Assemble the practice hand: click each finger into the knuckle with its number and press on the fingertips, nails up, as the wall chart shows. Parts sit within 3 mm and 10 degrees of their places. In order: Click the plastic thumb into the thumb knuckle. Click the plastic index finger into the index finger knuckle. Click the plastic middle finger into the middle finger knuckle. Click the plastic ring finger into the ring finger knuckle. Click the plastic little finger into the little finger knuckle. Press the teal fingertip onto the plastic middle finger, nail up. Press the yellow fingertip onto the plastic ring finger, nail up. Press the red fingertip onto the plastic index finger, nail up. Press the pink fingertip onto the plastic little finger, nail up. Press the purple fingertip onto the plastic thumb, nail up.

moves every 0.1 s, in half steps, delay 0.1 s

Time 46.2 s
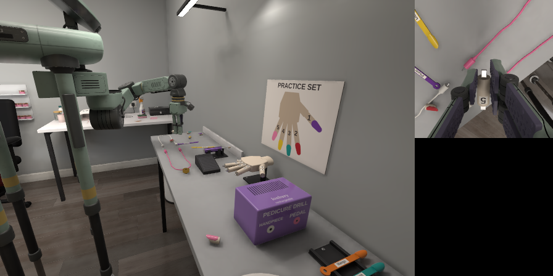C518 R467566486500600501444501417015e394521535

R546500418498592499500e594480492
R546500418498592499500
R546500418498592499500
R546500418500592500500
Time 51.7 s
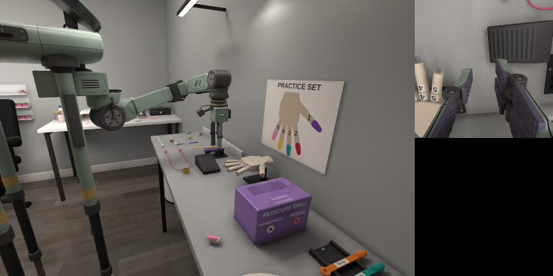C518 R509562442500600499456501590030e456516511

R466504627500418500500
R464504631501416503500
R465504629501416503500
R466504627502416501500
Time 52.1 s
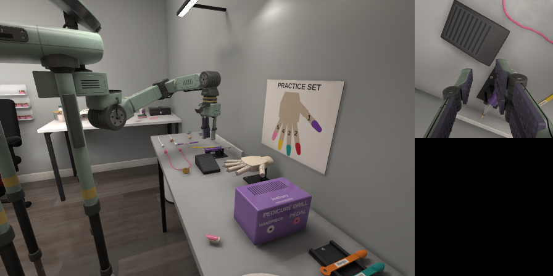C518 R502563466500600499415501553030e434514525

R465504626500416500500
R463504630500414500500
R465504629502416501500
R465502629502416501500
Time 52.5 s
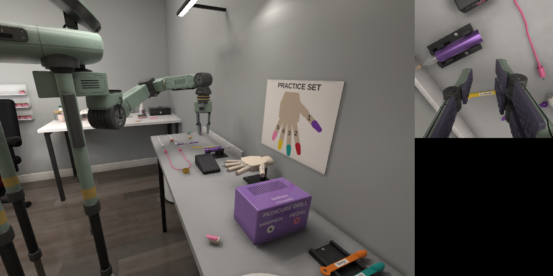C518 R494564497501600500401501486030e413513532

R466502627502416501500
R465504629500416500500
R466504627500416500500
R465502626502416501500
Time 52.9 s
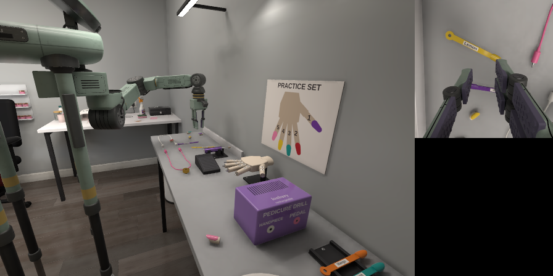C518 R487565524501600499428500431030e398512533

R465502626502416501500
R464504628502416501500
R465504626500416500500
R467502626500418500500
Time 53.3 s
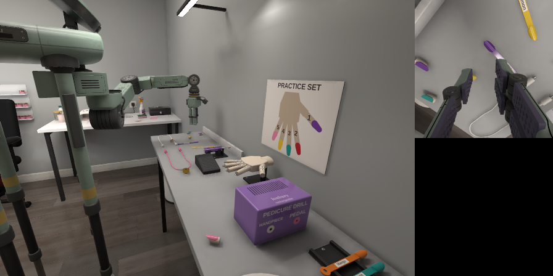C518 R479565552500600499483499401030e391511533

R467504626502420501500
R466508624502422501500
R467524618503430499500
R471544609503442499500
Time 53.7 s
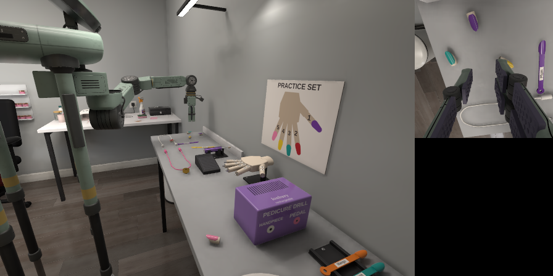C518 R472569578500600499537499407030e393513533

R483562577502460501500
R493570542502476501500
R499560516503490499500
R502540504
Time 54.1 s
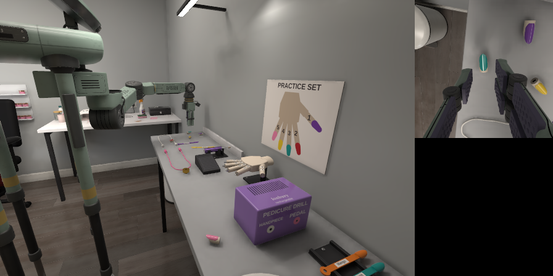C518 R470581586500600499552499414030e395520535

R501520498
hold
hold
hold
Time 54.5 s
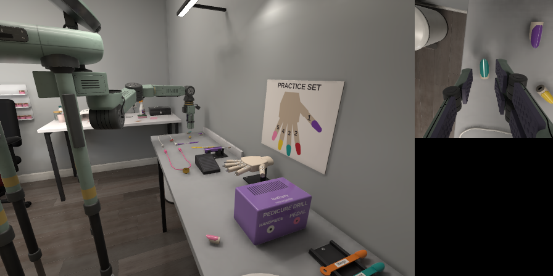C518 R470583586500600500551500414030e395521536

R503512499500498500497
R503526499500496500500
R502538501499494502500
R502542501500494500500
R500536500
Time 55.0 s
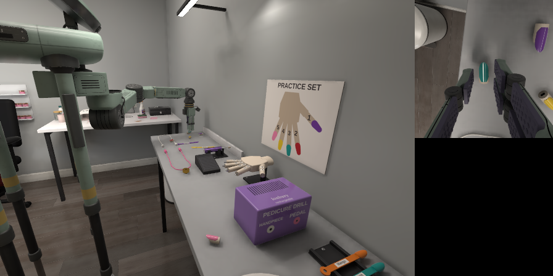C518 R470590586500600500554500416027e395524536

R498524499
R500510500
hold
hold
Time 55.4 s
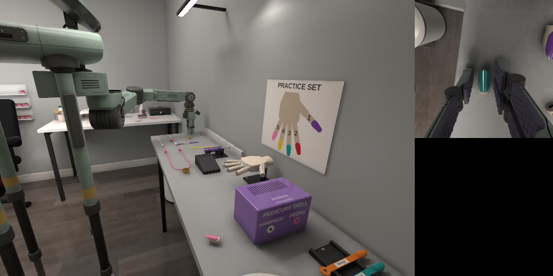C518 R470594586500600500555500416027e395526537

R500500500500500500473
hold
hold
hold
hold
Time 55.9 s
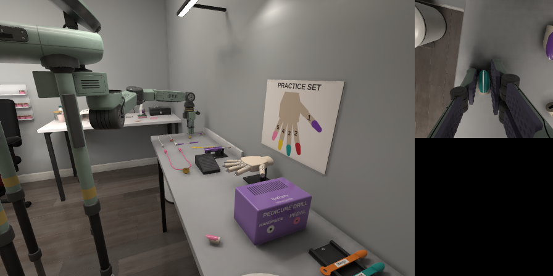C518 R470594586500600500555500416016e395526537

hold
hold
hold
hold
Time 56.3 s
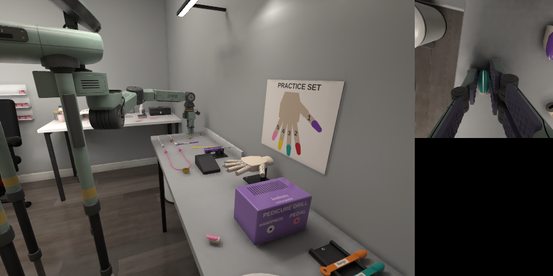C518 R470594586500600500555500416015e395526537

hold
R500482496
R502462489500502500500
R504432482500508500500
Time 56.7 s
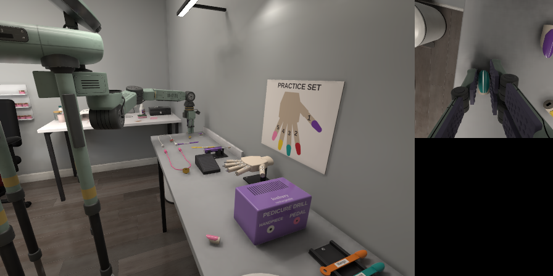C518 R470590585500600500554500416015e394524536

R506414471499514502500
R510406445499526502500
R515414422500540500500
R519440401500550500500
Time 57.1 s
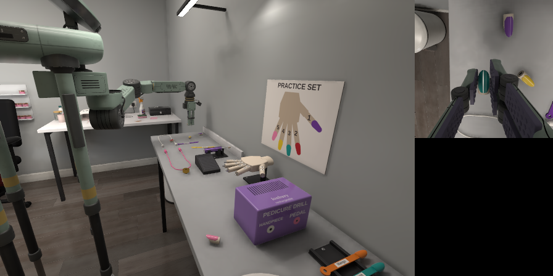C518 R473571574500600501537501407015e391514534

R520468383497556501500
R521490374497562501500
R523500371497566501500
R523504375497564501500
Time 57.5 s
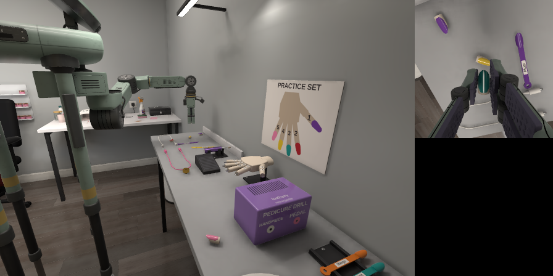C518 R477567548500600501494501400015e388510532

R524506374497564501500
R523506371497566501500
R522504373498564499500
R523504371498564499500
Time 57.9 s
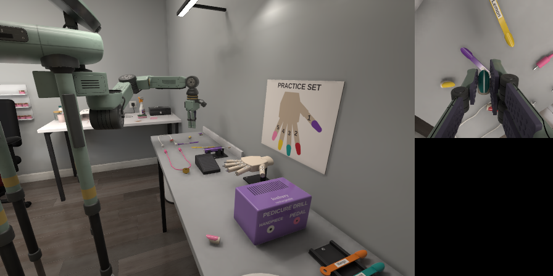C518 R482568518500600501444501417015e391510532

R525504372497564501500
R524506374499564502500
R523506375498564499500
R523504375498564499500
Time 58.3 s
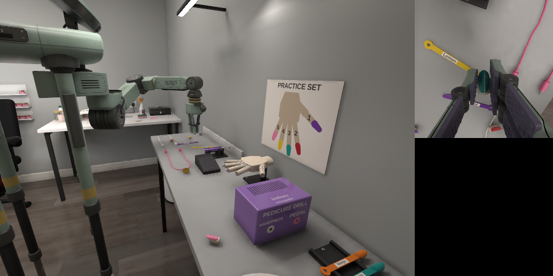C518 R486569491500600500412500452015e404511532

R524504374497564501500
R523504371497566501500
R522504373498564499500
R522504377498562499500
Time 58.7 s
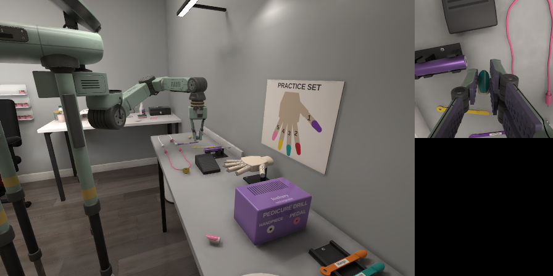C518 R491569464500600500400500499015e424511529

R523504375500564500500
R523504375500564500500
R522502373498564499500
R522502373498564499500
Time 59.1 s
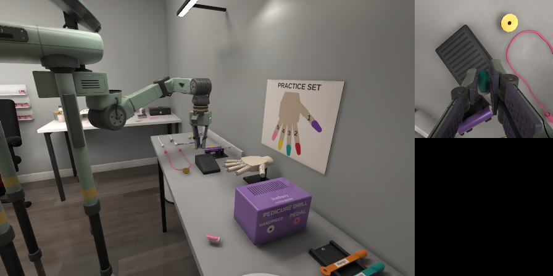C518 R495570437500600500411499545015e448512517

R523504375498562499500
R524504374498560499500
R522504377498556499500
R523504378498550499500
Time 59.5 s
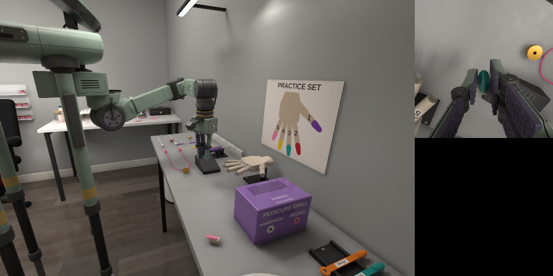C518 R499571413499600500435499576015e467514497

R527506387498538499500
R533506408498526499500
R538506434498516499500
R538508472
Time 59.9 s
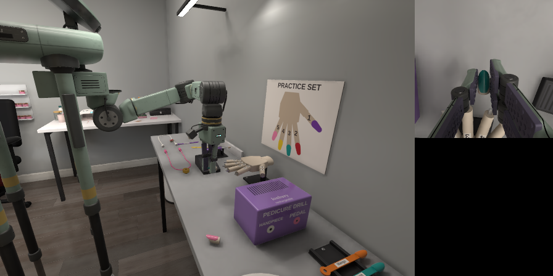C518 R507572392499600500454500589015e478516479

R532506498
R519504507
hold
hold
